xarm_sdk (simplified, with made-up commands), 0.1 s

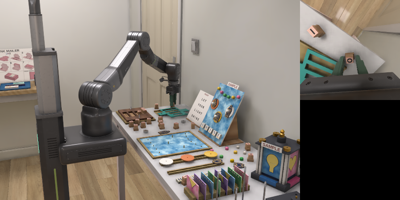R 628 385 29, 0 0 -100, 77 64 0, 30. Base. Camera -217 -1478 653, 33 90 -28, 94 -35 -1
arm.set_servo_cartesian([627.8, 385.5, 29.1, -179.9, 0.0, 129.5])
arm.set_gripper_position(232)
base.move(0.0, 0.0, 0.0)

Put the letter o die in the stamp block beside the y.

arm.set_servo_cartesian([627.7, 385.5, 29.3, -179.9, 0.0, 129.5])
arm.set_gripper_position(0)
base.move(0.1, 0.0, 0.0)
